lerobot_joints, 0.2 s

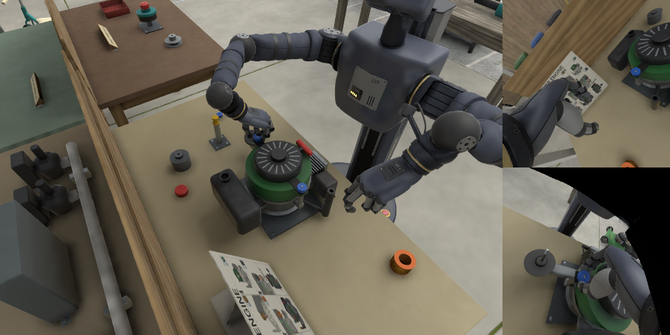R joints 100 25 -92 71 133 -107 -104, 501 -114 957, 0 0 -100, -92 39 0, 21, tips 14 29 124, 24 65 124, 6 64 124, -10 40 64, -21 39 58. L joints 123 67 -95 102 100 -75 13, 521 301 1072, 0 0 -100, -91 42 0, 58, tips 15 -10 125, 24 -83 126, 6 -83 125, -10 -40 66, -22 -39 60. Torso joints 569. Base. Camera 932 450 1639, -37 -53 -76, -78 62 -4
{"right_j1.pos": 99.8, "right_j2.pos": 25.3, "right_j3.pos": -91.5, "right_j4.pos": 70.7, "right_j5.pos": 133.4, "right_j6.pos": -107.2, "right_j7.pos": -104.3, "right_grip.pos": 21, "right_thumb_x.pos": 14.5, "right_thumb_y.pos": 28.9, "right_thumb_z.pos": 123.8, "right_index_x.pos": 23.6, "right_index_y.pos": 64.8, "right_index_z.pos": 124.5, "right_middle_x.pos": 6.0, "right_middle_y.pos": 64.1, "right_middle_z.pos": 124.5, "right_ring_x.pos": -9.7, "right_ring_y.pos": 40.3, "right_ring_z.pos": 64.0, "right_little_x.pos": -21.0, "right_little_y.pos": 39.5, "right_little_z.pos": 57.8, "left_j1.pos": 122.7, "left_j2.pos": 66.9, "left_j3.pos": -95.0, "left_j4.pos": 102.3, "left_j5.pos": 100.2, "left_j6.pos": -75.3, "left_j7.pos": 13.0, "left_grip.pos": 60, "left_thumb_x.pos": 15.2, "left_thumb_y.pos": -10.4, "left_thumb_z.pos": 124.6, "left_index_x.pos": 23.9, "left_index_y.pos": -83.0, "left_index_z.pos": 125.5, "left_middle_x.pos": 6.1, "left_middle_y.pos": -83.2, "left_middle_z.pos": 125.3, "left_ring_x.pos": -10.2, "left_ring_y.pos": -40.3, "left_ring_z.pos": 65.7, "left_little_x.pos": -21.8, "left_little_y.pos": -38.8, "left_little_z.pos": 59.8, "t1.pos": 568.7, "forward.pos": 0.0, "left.pos": 0.0, "turn_left.pos": 0.0}

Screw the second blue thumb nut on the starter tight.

{"right_j1.pos": 100.5, "right_j2.pos": 31.3, "right_j3.pos": -92.2, "right_j4.pos": 76.6, "right_j5.pos": 135.2, "right_j6.pos": -96.1, "right_j7.pos": -89.3, "right_grip.pos": 6, "right_thumb_x.pos": 16.5, "right_thumb_y.pos": 38.9, "right_thumb_z.pos": 121.8, "right_index_x.pos": 23.0, "right_index_y.pos": 59.1, "right_index_z.pos": 122.9, "right_middle_x.pos": 6.0, "right_middle_y.pos": 59.1, "right_middle_z.pos": 123.5, "right_ring_x.pos": -9.7, "right_ring_y.pos": 40.3, "right_ring_z.pos": 61.0, "right_little_x.pos": -20.4, "right_little_y.pos": 39.4, "right_little_z.pos": 56.0, "left_j1.pos": 122.8, "left_j2.pos": 66.9, "left_j3.pos": -94.9, "left_j4.pos": 102.4, "left_j5.pos": 100.2, "left_j6.pos": -75.4, "left_j7.pos": 13.0, "left_grip.pos": 60, "left_thumb_x.pos": 15.2, "left_thumb_y.pos": -10.5, "left_thumb_z.pos": 124.6, "left_index_x.pos": 23.9, "left_index_y.pos": -82.9, "left_index_z.pos": 125.5, "left_middle_x.pos": 6.1, "left_middle_y.pos": -84.2, "left_middle_z.pos": 125.3, "left_ring_x.pos": -10.2, "left_ring_y.pos": -40.2, "left_ring_z.pos": 65.6, "left_little_x.pos": -21.5, "left_little_y.pos": -38.8, "left_little_z.pos": 59.9, "t1.pos": 568.3, "forward.pos": 0.0, "left.pos": 0.0, "turn_left.pos": 0.0}
